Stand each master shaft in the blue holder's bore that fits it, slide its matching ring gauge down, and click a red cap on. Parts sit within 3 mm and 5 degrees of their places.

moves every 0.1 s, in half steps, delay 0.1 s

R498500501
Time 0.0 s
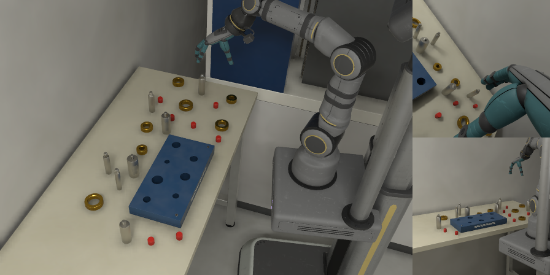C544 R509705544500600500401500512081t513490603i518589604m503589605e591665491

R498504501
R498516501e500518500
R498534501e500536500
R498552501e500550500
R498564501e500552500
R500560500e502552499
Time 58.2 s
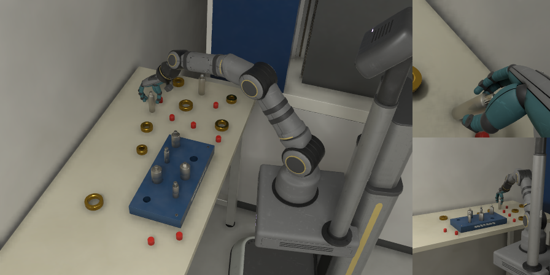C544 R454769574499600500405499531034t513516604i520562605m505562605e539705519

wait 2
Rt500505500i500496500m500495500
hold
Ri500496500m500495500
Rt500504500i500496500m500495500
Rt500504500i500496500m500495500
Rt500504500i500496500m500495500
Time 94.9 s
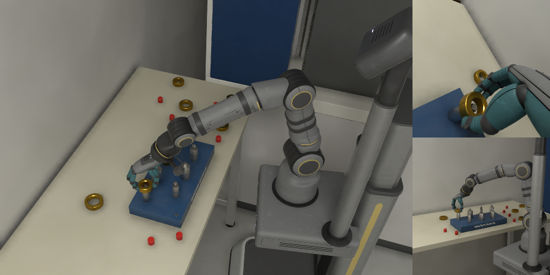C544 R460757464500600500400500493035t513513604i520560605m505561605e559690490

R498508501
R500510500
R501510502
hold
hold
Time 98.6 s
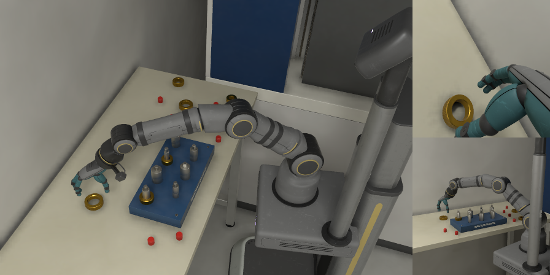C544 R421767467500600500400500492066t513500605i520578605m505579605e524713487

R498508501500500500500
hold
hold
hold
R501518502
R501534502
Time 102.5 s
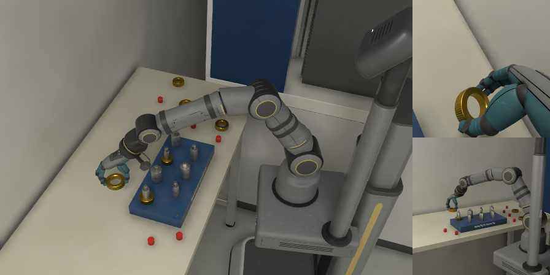C544 R440761473499600500400499492047t513508605i520567605m505567605e539699491

R609434540
R605446539
R591472534
R576496528
R547516519
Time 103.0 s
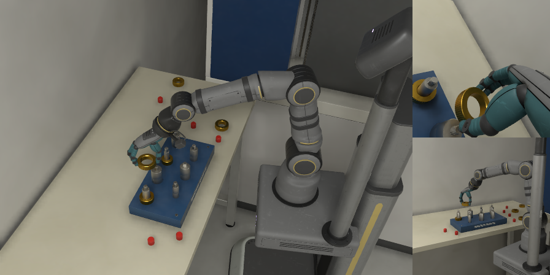C544 R462749481499600500400499491047t513508605i520567605m505567605e563689493

R525522511
R509518505
hold
hold
hold
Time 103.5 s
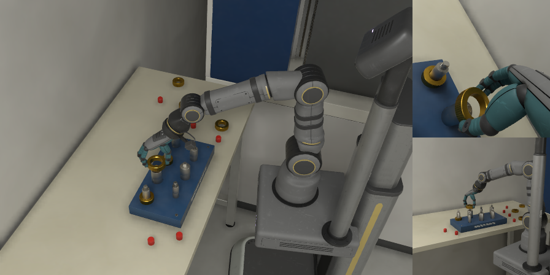C544 R467753483500600500400500491047t513508605i520567605m505567605e569688493

hold
R496502502
R496506502
R496510502t500515498i500492499
R498510501
R499510503
R501510502
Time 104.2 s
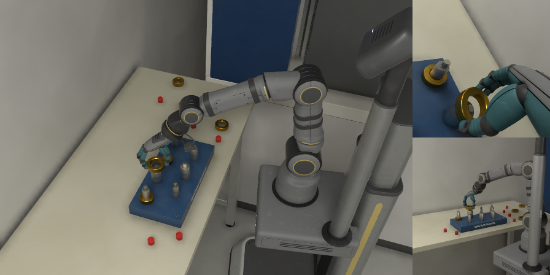C544 R466755483500600500400500491046t513508604i521567605m505567605e568688493

R501510502
R500510500
R498510501
R498510501
R501510502
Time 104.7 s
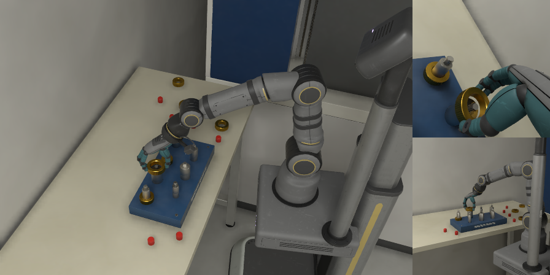C544 R466757483500600500400500491046t513508604i521567605m505567605e567688493

R501510502
hold
hold
hold
hold
R498516501
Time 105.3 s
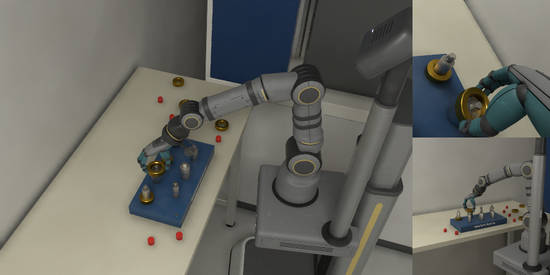C544 R466759483500600500400500491046t513508604i521567605m505567605e567688493

R498532501
R500546500
R500544500
R501538502
R499528503
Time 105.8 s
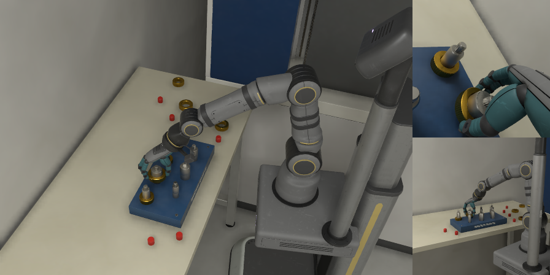C544 R466767483500600500400500491046t513508604i521566605m505567605e564688493

R499516503
hold
R500500500
Rt502516499i499493499
hold
Rt501512500i499495500m500494499
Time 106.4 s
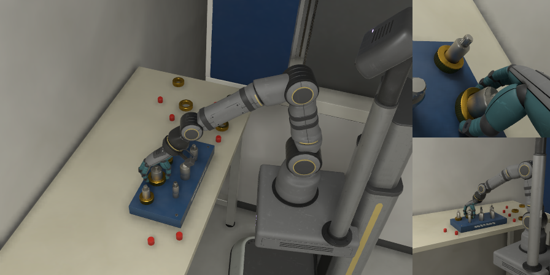C544 R466770483500600500400500491046t513508604i521566605m505567605e563689493

Rt500504500i500498500m500498500
R499498503t500499500i500501500m500501500
R499492503t500499500i500501500m500501500
R501484502t500498500i500502500m500502500
R501464502t500498500i500502500m500502500
R501444506t500495500i500507500m500507500
R503418521500506500500t500495500i500509500m500508500
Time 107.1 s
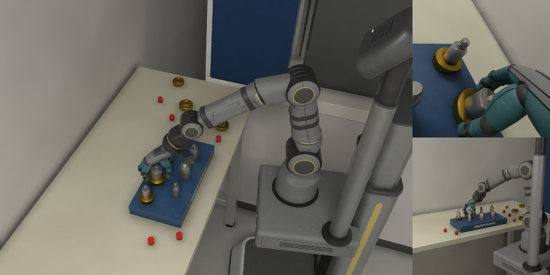C544 R466767483500600500400500491052t513505605i521569605m506570606e564688493

R506402539500514500500t500497500i499507500
R512404567500518500500
R518420590500520500500
R521448613500520500500
R523472623500522500500
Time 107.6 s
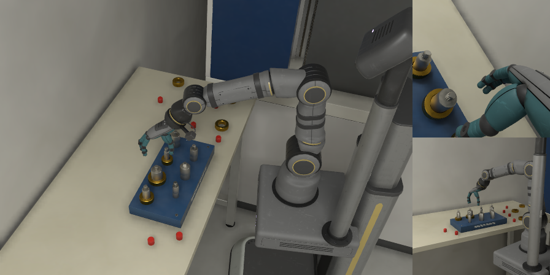C544 R468748493499600500400499500064t513501605i520577605m506577606e572687493

R524498629502522499500
R524512629502520499500
R524524629502520499500
R523532627500520500500
R524538625500522500500
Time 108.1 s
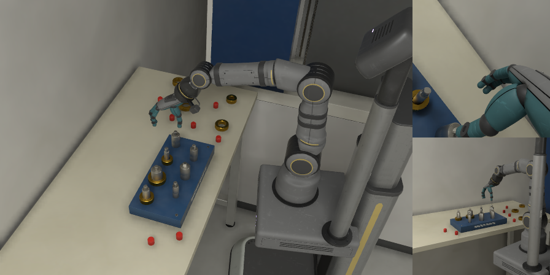C544 R473747521499600500401499515064t513501605i520577605m506577606e573687495

R524540625500522500500
R524542625500522500500
R522542626500520500500
R522544626502520499500
R523544623502520499500
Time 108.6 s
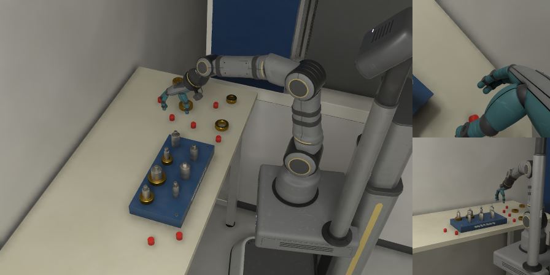C544 R479756548499600499405500531064t513501605i520577605m506577606e566688499

R523544617502520499500
R521542609500518500500
R516540591500516500500
R513536575500514500500
R510530552
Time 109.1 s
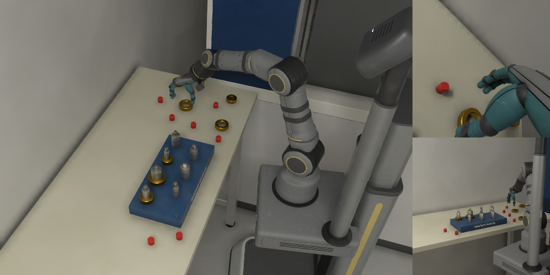C544 R483765573500600499410500544064t513501605i520577605m506577606e556692508

R506524534
R503514516503502501500
hold
R500500500
R500500500500500500500
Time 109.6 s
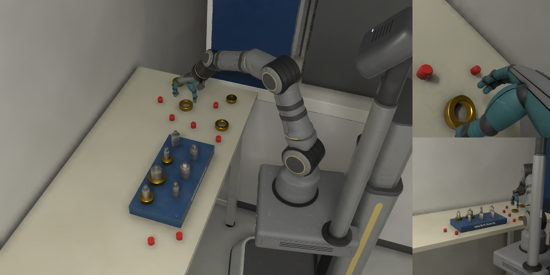C544 R485770580500600500412500548064t513501605i520577605m506577606e553694513

hold
hold
R499518498
R499534498
R499546498
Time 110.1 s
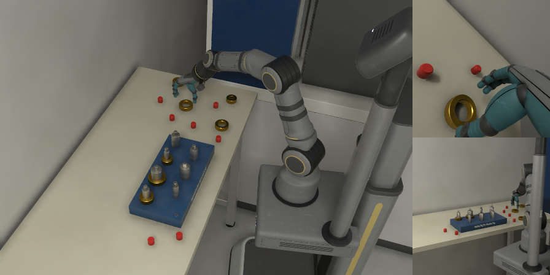C544 R485772580500600500412500548064t513501605i520577605m506577606e553695513

R500542500
R502530499
hold
hold
hold
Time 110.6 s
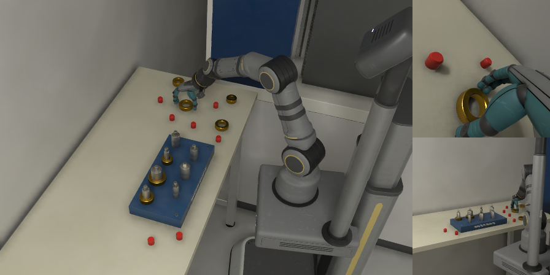C544 R485778580500600500412500548064t513501605i520577605m506577606e552696515

hold
Rt500504500i500495500m500495500
hold
Rt500504500i500495500
Rt500504500i500495500m500495500
Rt500504500i500495500m500495500
Rt500504500i500495500m500495500
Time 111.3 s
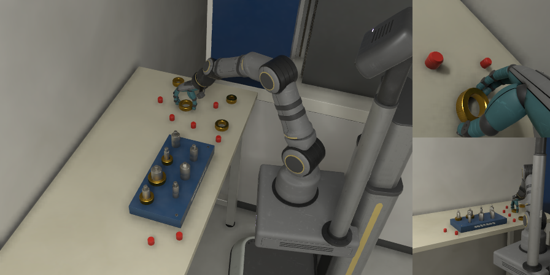C544 R485778580500600500412500548054t513505605i520571605m506572606e552696515

Rt500504500i500495500m500495500
Rt500504500i500495500m500494500
Rt500502500i500499500m500499499
Rt500508500i500497500m500497499
Rt500515498i499495499m500495498
Rt501516498i499494499m500493498
Rt501516498i499492499m500492498
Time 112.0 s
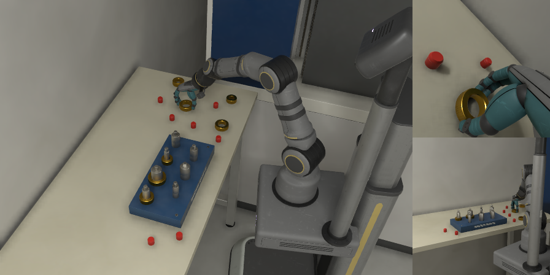C544 R485778580500600500412500548045t513509605i520566605m505567605e552696515

Ri499491499m500491498
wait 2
R498476495
R495450489
R488420468
R480406443500498500500
R472408416
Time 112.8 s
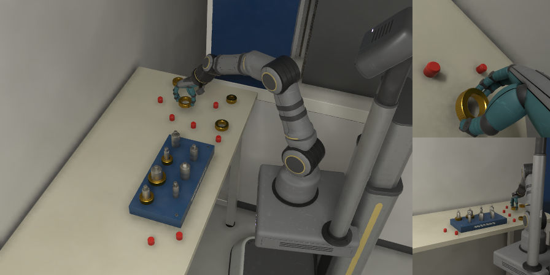C544 R484772578500600500412500548044t513510605i520566605m505567605e554694512

R471420399
R472438386499498498500
R475450378
R479462372
R486468369498498501500
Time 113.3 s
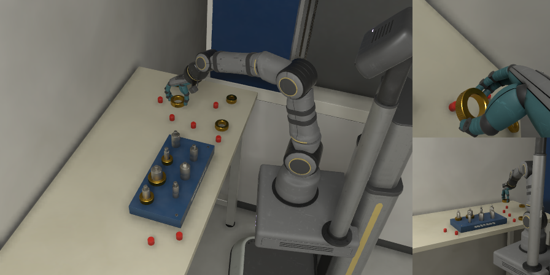C544 R479755556500600500412500547044t513510605i520566605m505566605e563689500

R492476368
R499480367498498501500
R505484367500498500500
R512484368500498500500
R520488367
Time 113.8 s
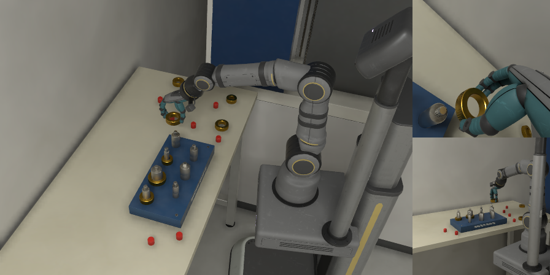C544 R477750527500600500411499545044t513510605i520566605m505566605e575687495

R526492369497498499500
R531498375e540504481
R533502385499498498500
R532508403499498498500
R527514423
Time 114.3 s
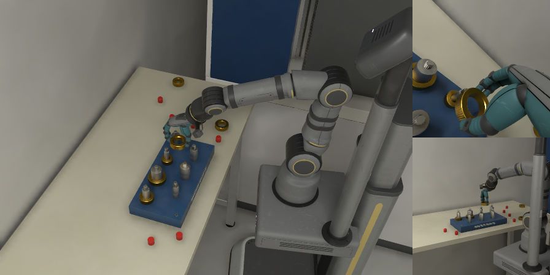C544 R483749499500600500410499544044t513510605i520566605m505566605e585688491

R519518448
R512520468
R504514485
hold
hold
